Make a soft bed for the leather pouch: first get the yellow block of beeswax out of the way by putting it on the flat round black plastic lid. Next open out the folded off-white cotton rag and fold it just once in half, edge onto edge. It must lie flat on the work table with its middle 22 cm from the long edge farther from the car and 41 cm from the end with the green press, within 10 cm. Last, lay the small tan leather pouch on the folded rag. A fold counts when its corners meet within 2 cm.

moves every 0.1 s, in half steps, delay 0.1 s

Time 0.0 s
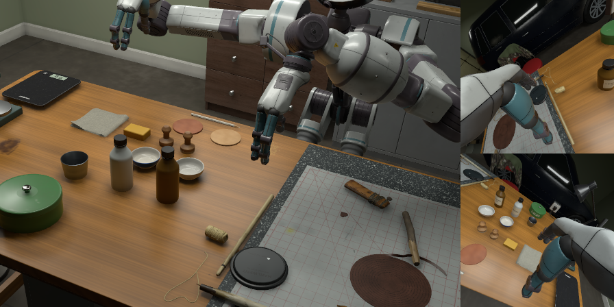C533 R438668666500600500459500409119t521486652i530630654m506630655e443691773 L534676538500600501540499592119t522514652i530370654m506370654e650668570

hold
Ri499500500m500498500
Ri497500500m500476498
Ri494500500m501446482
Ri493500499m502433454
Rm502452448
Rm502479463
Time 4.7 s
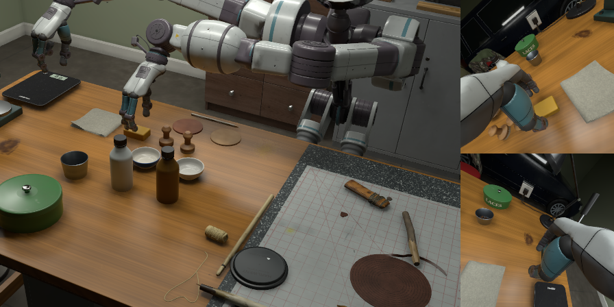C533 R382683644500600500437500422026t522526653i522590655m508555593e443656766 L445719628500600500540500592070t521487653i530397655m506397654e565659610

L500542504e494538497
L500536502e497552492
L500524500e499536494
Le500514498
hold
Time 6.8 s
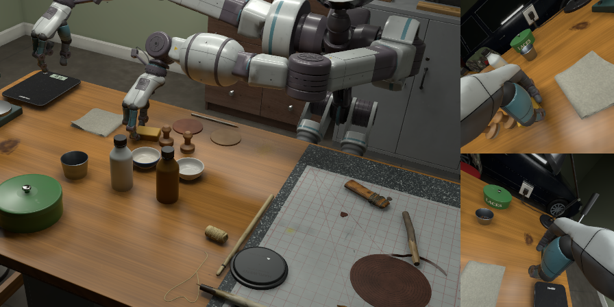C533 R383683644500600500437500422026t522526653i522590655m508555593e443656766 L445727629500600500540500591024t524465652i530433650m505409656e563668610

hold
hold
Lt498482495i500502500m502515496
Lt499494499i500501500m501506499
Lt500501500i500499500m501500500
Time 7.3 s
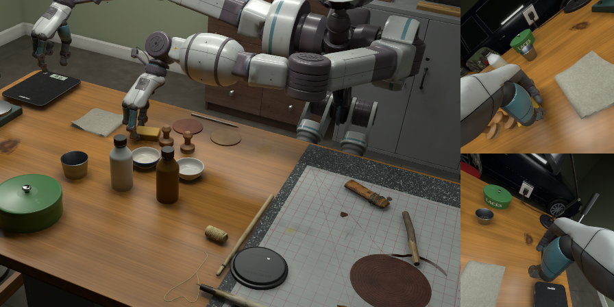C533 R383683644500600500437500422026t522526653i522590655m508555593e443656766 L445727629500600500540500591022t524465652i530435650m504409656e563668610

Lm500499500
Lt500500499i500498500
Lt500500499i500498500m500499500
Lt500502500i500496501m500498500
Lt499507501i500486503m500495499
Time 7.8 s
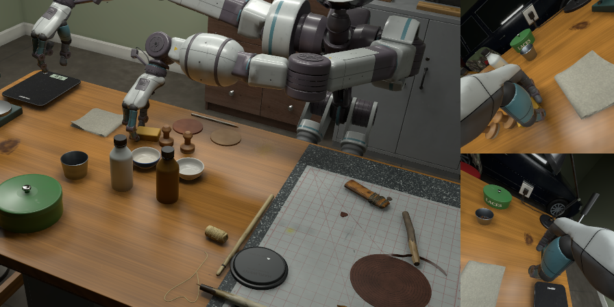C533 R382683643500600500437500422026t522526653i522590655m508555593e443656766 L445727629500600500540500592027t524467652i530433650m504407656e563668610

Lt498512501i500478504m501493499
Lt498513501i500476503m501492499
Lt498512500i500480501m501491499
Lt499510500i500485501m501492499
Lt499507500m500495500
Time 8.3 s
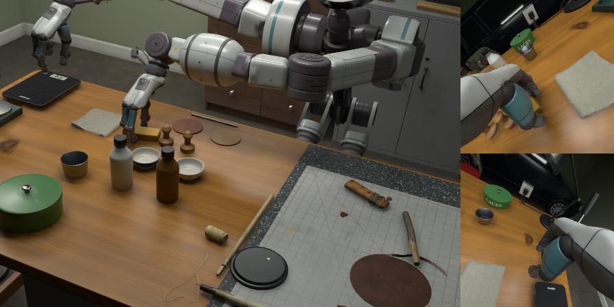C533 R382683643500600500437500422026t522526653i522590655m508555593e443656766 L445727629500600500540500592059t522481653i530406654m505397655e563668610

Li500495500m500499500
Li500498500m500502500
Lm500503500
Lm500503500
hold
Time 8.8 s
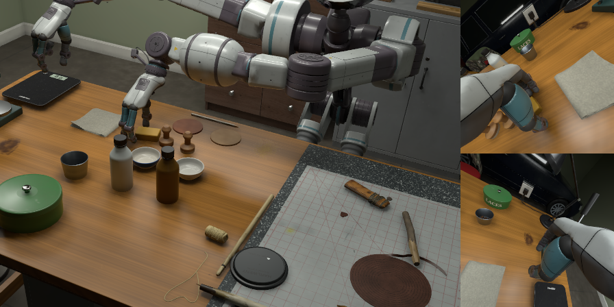C533 R382683643500600500437500422026t522526653i522590655m508555593e443656766 L445727629500600500540500592073t521488653i530396655m506395655e563668610

hold
L506498499500494500500
L512498497500486500500
L518498496500480500500
L519498494500478500500
L519500494500476500500
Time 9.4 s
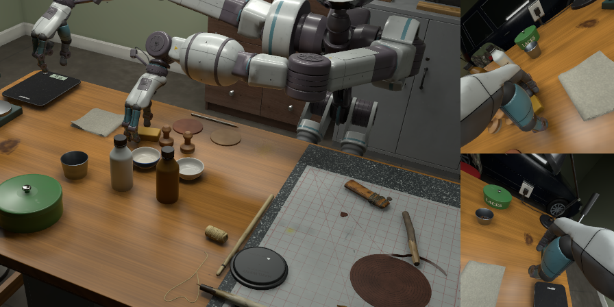C533 R383683643500600500437500422026t522526653i522590655m508555593e443656766 L447727629500600500532500595072t521488653i530396655m506396655e563668610

L519502494500476500500
L516504496500482498500
L512502497500488498500
Le496492504
hold
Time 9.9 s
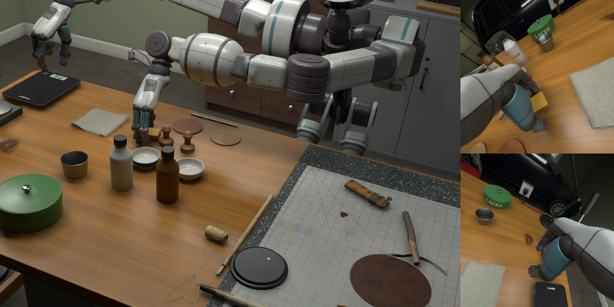C533 R382683643500600500437500422026t522526653i522590655m508555593e443656766 L452727627500600500515500599072t521488653i530396655m506396655e563669610

hold
hold
Lt500498500i500501500m500502500
Lt500495500i500505500m500505500
Lt500491500i500508500m500509500
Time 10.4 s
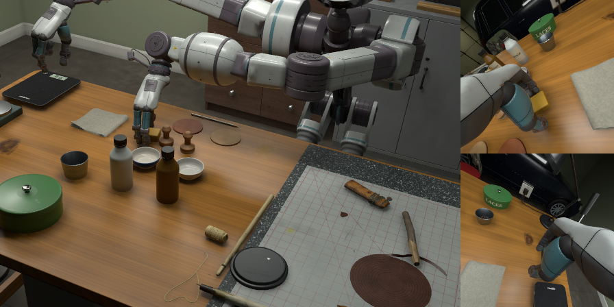C533 R382684643500600500437500422026t522526653i522590655m508555593e443655766 L452727627500600500515500599071t521488653i530396655m506397655e563668611

Lt500489500i500511500m500510500
Lt500489500i500511500m500511500
Lt500490500i500511500m500511500
Lt500491500i500511500m500511500
Lt500502500i500504500m500504500
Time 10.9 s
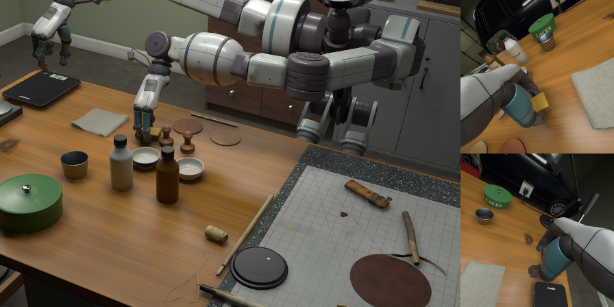C533 R382683643500600500437500422026t522526653i522590655m508555593e443655766 L452727627500600500515500599042t521474653i530411655m506412655e563668611

Lt501491498i500506498m500502498
Lt502478494i500512496m500504497
Lt503468491i500517495m501507497
Lt503471492m501508497
Lt503470492i499520495m501511497
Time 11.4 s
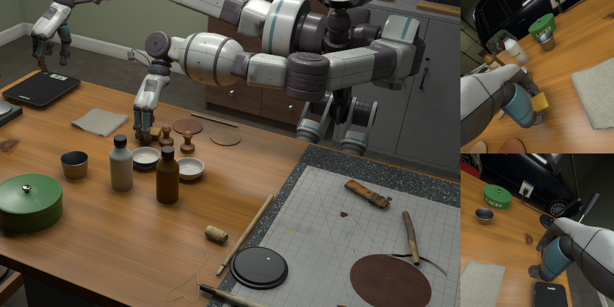C533 R382683643500600500437500422026t522526653i522590655m508555593e443655766 L452727627500600500515500599039t521472653i530413654m506412654e563668611

hold
hold
R502504500500502500500 L498478500
R504508498500504500500 L498454500
R504508498500506500500 L496426502
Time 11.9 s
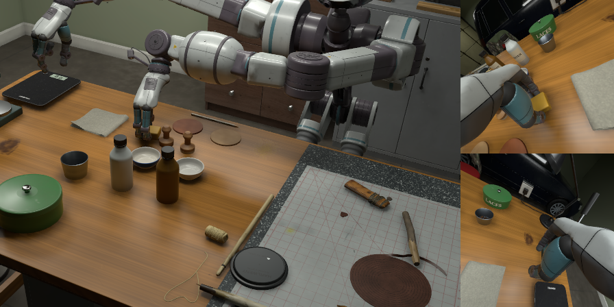C533 R383684643500600500436500423026t522526653i522590655m508555593e443656766 L452724627500600500515500599039t521472653i530413655m506413654e563667611

R506508499 L496410502e500432516
R506508499500504500500 L500396500e508410517
R504510500500506500500 L506390497e514402519
R504508498500506500500 L510390495500502500500e520404518
R506510497500504500500 L515392486e525422509
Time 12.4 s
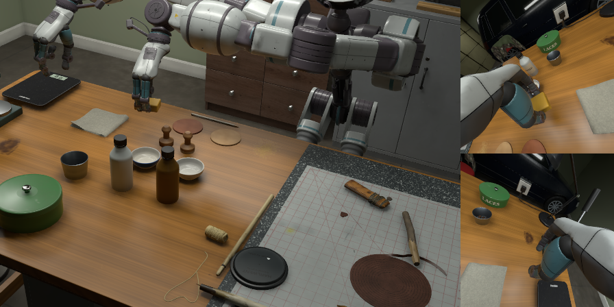C533 R384686643500600500433500426026t522526653i522590655m508555593e443657767 L452700627500600500515500599039t521472653i530413655m506413654e564650614

R506512497500506500500 L525404467500502500500e531444493
R508516495500508500500 L535422446500502500500e546444481
R508518495502508500500 L544450423500504500500e563446467
R510518495502508500500 L551472410e568466455
R510516495500508500500 L554490404e567494445
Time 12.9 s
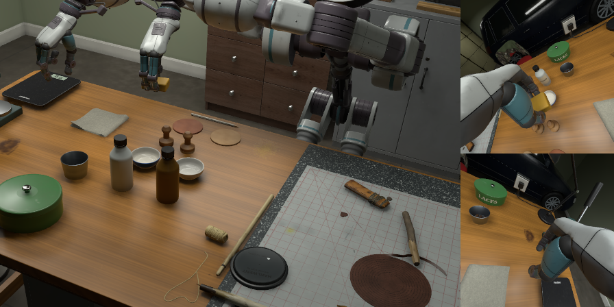C533 R386690642501600501428501431026t522526653i522590655m508555593e443657767 L461679612500600499518501598039t521472653i530413655m506413654e578631609

R508518495500508500500 L552500402502502500500e565504445
R506520497500510498500 L552504402e564516443
R508518497500510498500 L552502402500502500500e563520445
R510518497500510500500 L552502404
R510518495502508500500 L554502404500502500500
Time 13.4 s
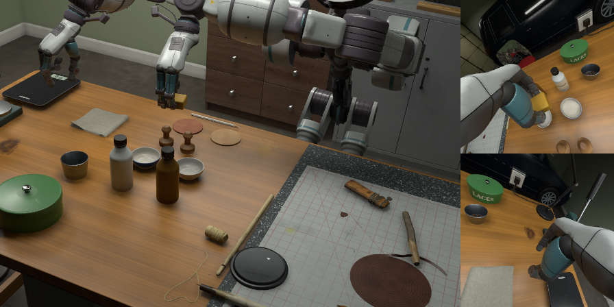C533 R388695641501600500423501437026t522526653i522590655m508555593e442658767 L474680589500600500519500598039t521472653i530413655m506413654e592634597

R508518495502508500500 L554502404
R510518495500510500500 L552502404500502500500e559510466
R510518497500510500500 L550504404e557510470
R508518497500510498500 L552500404498502500500e555508472
R508518497502510498500 L552502404e552510474
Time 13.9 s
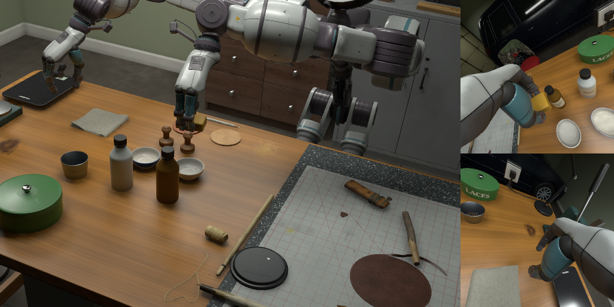C533 R390700640502600501417502444026t522526653i522590655m508555593e442657766 L489681561500600500521500598039t521472653i530413655m506413654e610638586

R510520497502510500500 L554500404498502500500
R510520497502508500500 L554504404500502500500
R508516495500508500500 L552502404500502500500
R506514495500508500500 L552504404500502500500e543512483
R506516497500508500500 L552500404
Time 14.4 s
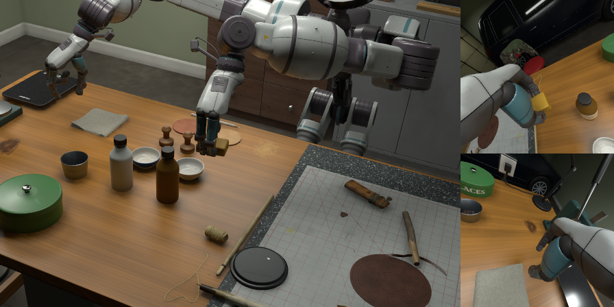C533 R392704639502600501413502451026t522526653i522590655m508555593e442656764 L501681538500600500523500597039t521472653i530413655m506413654e620642581

R508516497500508500500 L554500404498502500500
R508516497500508500500 L552502404
R508516497500508498500 L552506402500502500500e525516489
R506516497500508498500 L550510404500502500500e523516492
R504512498502506500500 L551522408498502500500e523520490
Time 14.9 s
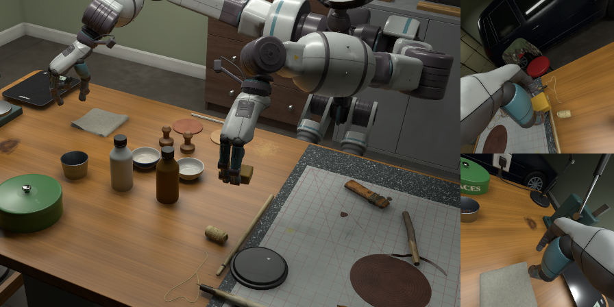C533 R394709638503600501410503457026t522526653i522590655m508555593e442655763 L515682513500600501525499597039t521472653i530413655m506413654e629646577

R504508498 L550540416498502500500e523530488
R506506497500502500500 L545564427498502500500e523538486
R504508498500504500500 L538580440498502500500e522548484
R502506498500504500500 L524584457e521544488
R504508500500504500500 L517582472500502500500e517542490
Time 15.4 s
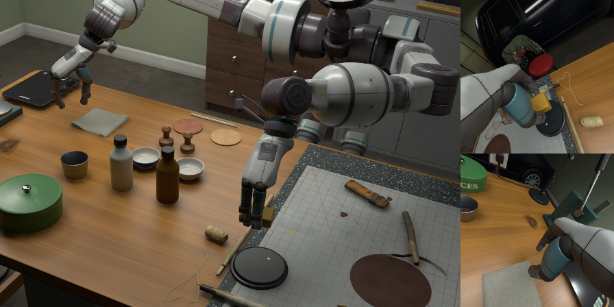C533 R395711638503600501408503461026t522526653i522590655m508555593e442653762 L526697493500600500527500596039t521472653i530413655m506413654e634654574

R504508500500504498500 L511566487500502500500e515532492
R502506500 L507546493
R500502500500502500500 L502524498
hold
hold
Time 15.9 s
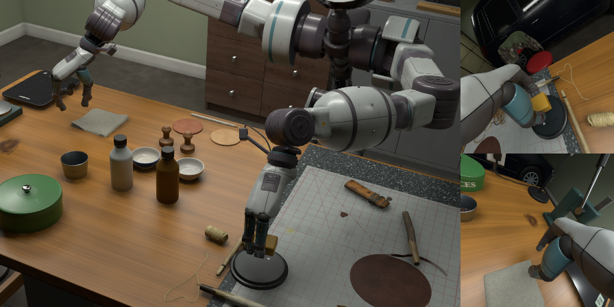C533 R396712637503600501407503463026t522526653i522590655m508555593e442653761 L528710490500600500528500596039t521472653i530413655m506413654e637662572

hold
L502518504
L505538508
L505546508
L503540506
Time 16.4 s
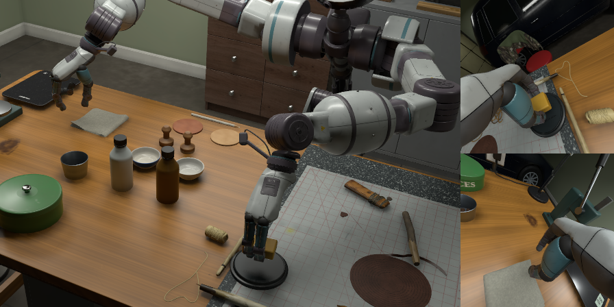C533 R395712638503600501407503463026t522526653i522590655m508555593e442653761 L529715491500600500528500596039t521472653i530413655m506413654e638664572

L500534504
L498530502e502508500
L500518500
hold
hold
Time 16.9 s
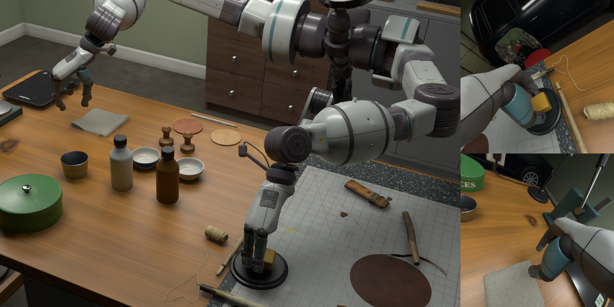C533 R395712637503600501407503463026t522526653i522590655m508555593e442652761 L529722492500600500528500596039t521472653i530413655m506413654e639667571

hold
L500502500
L500506500
L500506500
hold
hold
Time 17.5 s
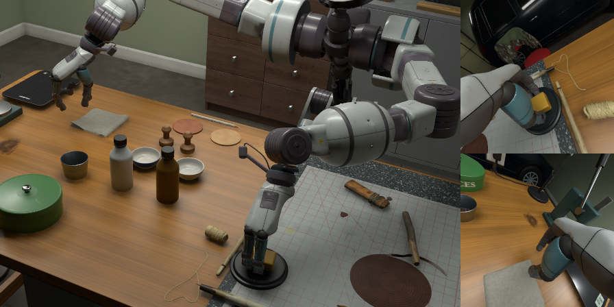C533 R396712637503600501407503463026t522526653i522590655m508555593e442652761 L529723492500600500528500596039t521472653i530413655m506413654e639668571

Lt501485497i500510498m500505499
Lt500501500i500501500m500501500
Li500499500m500499500
hold
Lt500499500i500499500m500499500
Lt500501500i500499500m500499500
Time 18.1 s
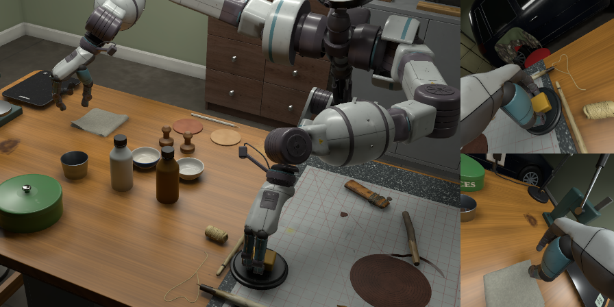C533 R396712637503600501407503463026t522526653i522590655m508555593e442652761 L529723492500600500528500596043t521475653i530411655m506411655e639668571

L500502500t500504500i500495500m500495500
Lt500508500i500490500m500491500
Lt500510500i500489500m500489500
Lt500511500i500488500m500489500
Lt500507500i500493500
Lt500503500
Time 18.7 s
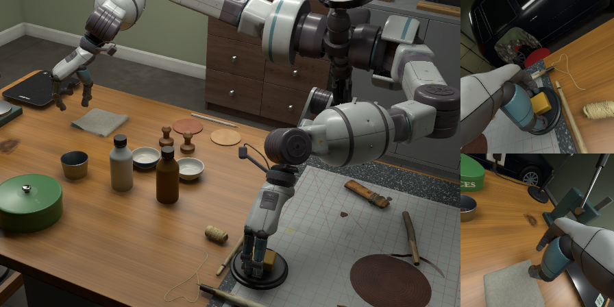C533 R396712637503600501407503463026t522526653i522590655m508555593e442652761 L529723492500600500528500596069t521487653i530397655m506398655e639668571

hold
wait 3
R500522500500502500500 L500480500500502500500
R498544500 L500456500
R496556502500502500500 L500430500500504500500
R496554502500502500500 L498418502500506500500e501464506
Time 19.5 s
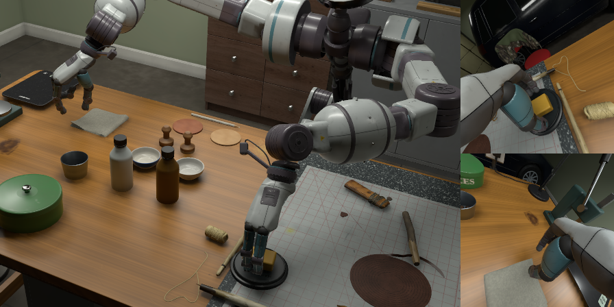C533 R395717637503600501407504464026t522526653i522590655m508555593e442653761 L529719492500600500528500596072t521488653i530396655m506396655e639666571

R500548500 L499404506500506500500e499454508
R500536500 L500402516500506500500e503450510
R500520500 L498406538500506500500e511450509
L498420559500506500500
L496432577500506500500
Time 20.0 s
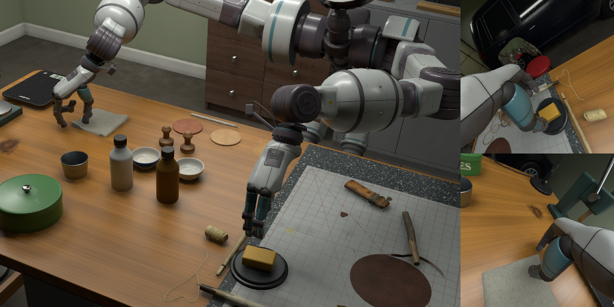C533 R395727638503600501407503464026t522526653i522590655m508555593e441656760 L529695496500600500534500594072t521488653i530396655m506396655e640655573

L495446587502506500500
L495454591502506500500e527466507
L493454591502506500500e523462510
Rt499500500 L495458585
L494462575502504500500
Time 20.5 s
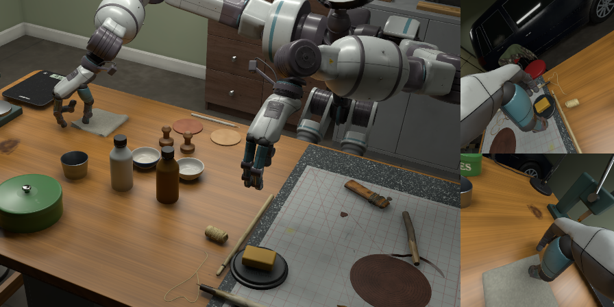C533 R395727638503600501407503464026t522526653i522591655m508555593e441656760 L528680518500600499539501592072t521488653i530396655m506396655e648646575

Rt499499500 L496474557
Ri500499499 L498482538502504498500
L498492520
hold
hold
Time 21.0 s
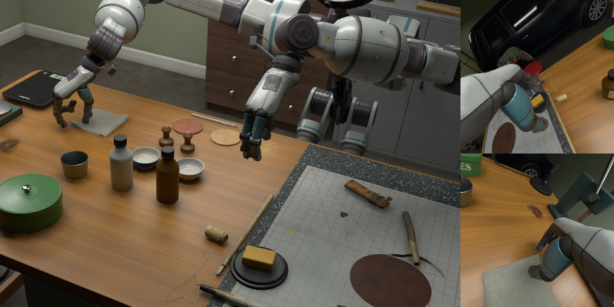C533 R395727638503600501407503464026t521526653i522591654m508555593e441656760 L527673531500600499541501591072t521488653i530396655m506396655e650642576

hold
hold
R500502500
Ri499499501
hold
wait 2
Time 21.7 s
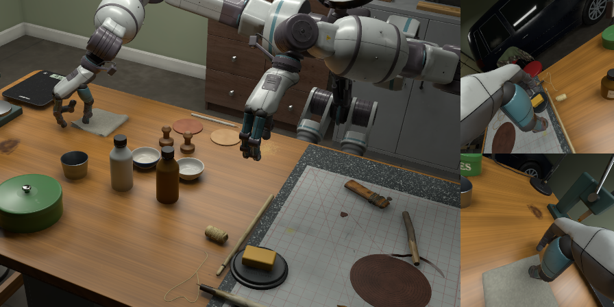C533 R395727637503600501407503464026t521525653i522590655m508555593e441656760 L527673531500600500541500591072t521488653i530396655m506396655e650642576

Ri500499500
hold
R500502500
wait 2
Rt500503500i500495500
Rt501505500i501494500
Rt500505500i501493500
Rt500504500i501493500
Rt500504500i501493500
Rt500504500i501492499
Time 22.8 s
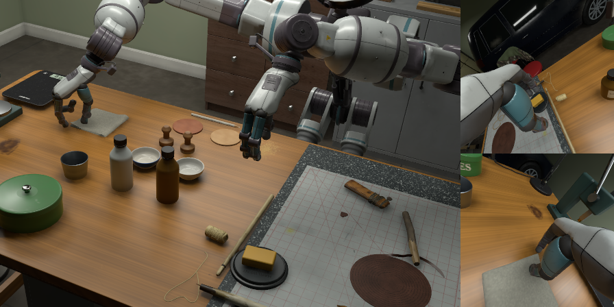C533 R395727637503600501407503464019t521530653i523585655m508555593e441656760 L527673531500600500541500591072t521488653i530396655m506396655e650642576

Rt500504500i501492499
Rt500504500i501493500
Rt500504500
Rt500505500i500495500
Rt500505500i501493500
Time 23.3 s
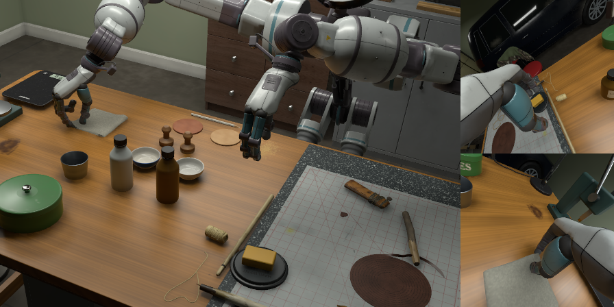C533 R395727638503600501407503464009t521535653i524575655m508555593e441655760 L527673531500600500541500591072t521488653i530396655m506396655e650642576

Rt500505500
Rt500505500i501493500
Rt500506500i501493499
Rt500506500i501493499
Rt500506499i501494498
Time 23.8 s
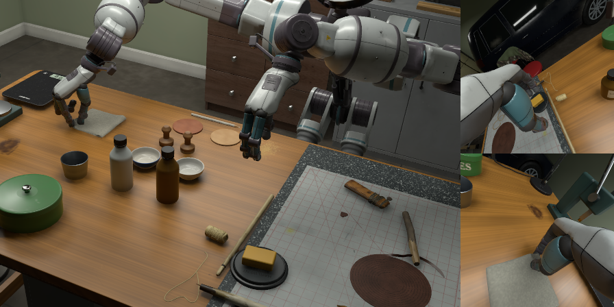C533 R395727638503600501407503464000t522542654i525567656m508555593e441655760 L527673531500600500541500591072t521488653i530396655m506396655e650642576

Rt500505499
Rt500511497i501491497m500500499
R500502500t501518494i502485494m500499496
Rt502524492i504479491
Rm500500496
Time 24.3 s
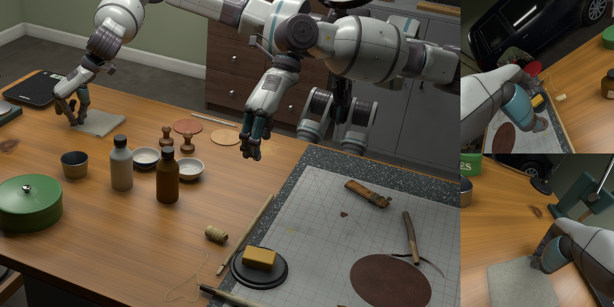C533 R395727638503600501407504464000t522542654i525563654m508554591e441655760 L527673531500600500541500591072t521488653i530396655m506396655e650642576

Rm500500496
Rm500500496
Rm500500496
Rm500500496
R500492500m500500496
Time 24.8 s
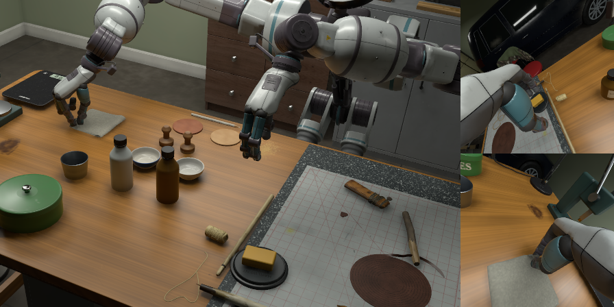C533 R395727638503600501407504464000t522544654i525564655m508554585e441655760 L527673531500600500541500591072t521488653i530396655m506396655e650642576

R502478502m500500496
R504468502i504478491
R504466502m500501498
R504474500m500502498
R502488500
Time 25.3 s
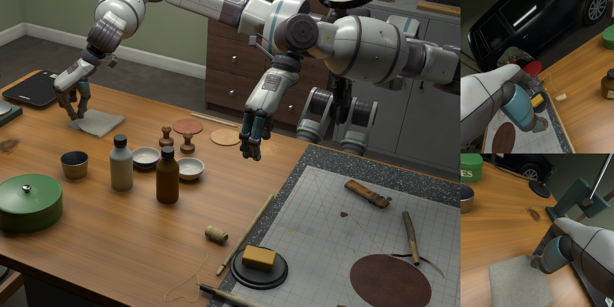C533 R396720638503600501407503464000t522544654i525564655m508555580e441655761 L527673531500600500541500591072t521488653i530396655m506396655e650642576

R500498500
hold
hold
R502500504 L498500504
R508498521500500502500 L492500521
R518496538498500502500 L484500540500502500500e494494503
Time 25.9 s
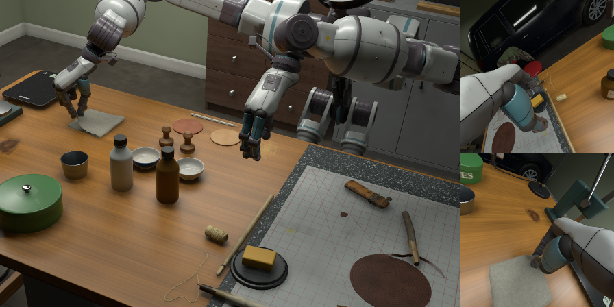C533 R396720638503600501407504464000t522544654i525564655m508556578e442655761 L527674532500600500541500591072t521488653i530396655m506396655e650642576

R526494552498500504500 L476500563500504500500e492488505
R532494553498500504500 L472502575500506500500e488486505
R540494552e508658535 L467502586500506500500e482490504
R547496549e515636525 L463504592500508500500e474490505
R555498544e516592518 L462504597502508500500e473486507
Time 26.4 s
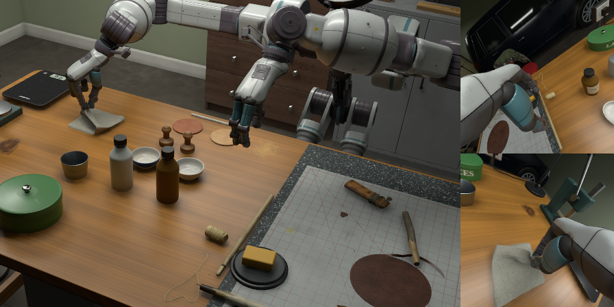C533 R403718650500600499407500465000t522544654i525564655m508556578e442686773 L521674548500600499544500590072t521488653i530396655m506396655e647640577

R564496535e514558515 L462504600502508500500e467484508
R571496523 L463504602502506500500e463482510
R573500510502500500500 L460504601500508500500
R574502496 L460504599500508500500
R573502486 L460504599502508500500
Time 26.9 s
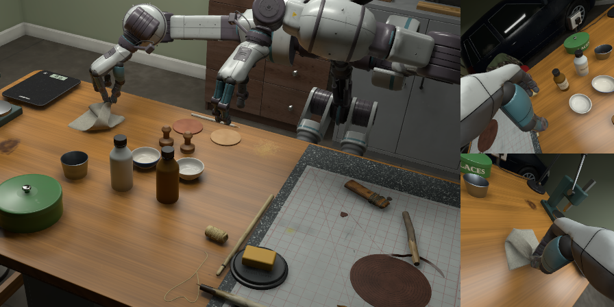C533 R420717658500600499406499465000t522544654i526564655m508556578e446703776 L511675574500600499550500586072t521488653i530396655m506396655e638636579

R570500477 L464504594502506500500e453484515
R567502471 L467504588500506500500e456482517
R563502463 L475502571500506500500e463486514
R556502456 L481502550
R551502446e495332454 L491502525
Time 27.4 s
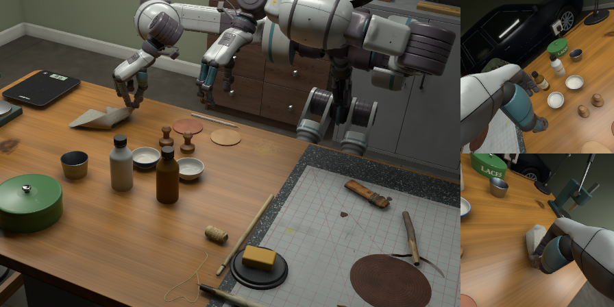C533 R437718651499600500406499465000t522544654i526564655m508556578e442684773 L502676597500600499556501583072t521488653i530396655m506396655e627632583

R544504441 L497502508
R535506434
R527506431
R519506428
R508508427500500498500 L500500500
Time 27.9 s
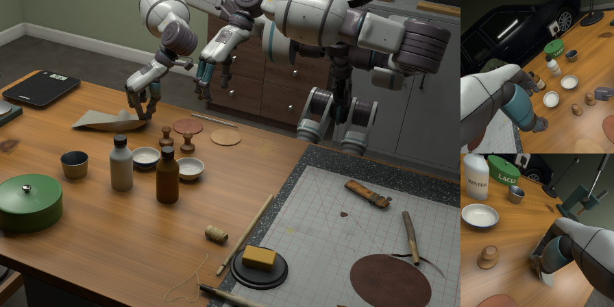C533 R448719636499600501406499465000t522544654i525564655m508556578e443645756 L501676601500600500556500583072t521488653i530396655m506396655e625631584

R501510432
R497512438
R492514447
R487514449
R485514455
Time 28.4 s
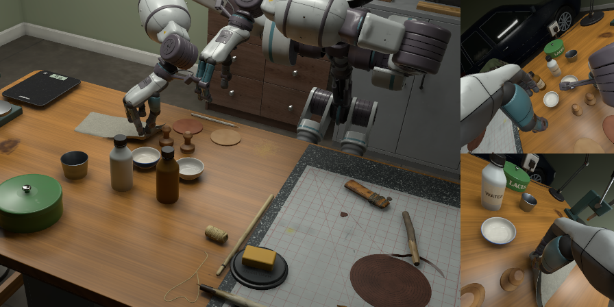C533 R449722619500600501406500465000t522544654i525564655m508556578e445632735 L501676601500600500556500583072t521488653i530396655m506396655e625631584

R488514461
R491510475
hold
hold
hold
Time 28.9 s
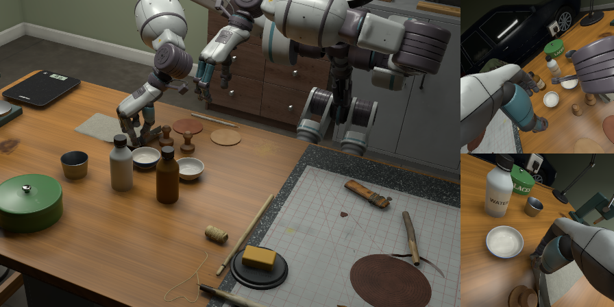C533 R446725611500600501406500465000t522544654i525564655m508556578e446630727 L501676601500600500556500583072t521488653i530396655m506396655e625631584

hold
R500500498
hold
Rt501518494i502483493m500499502
Rt500507497i500498498m500498508
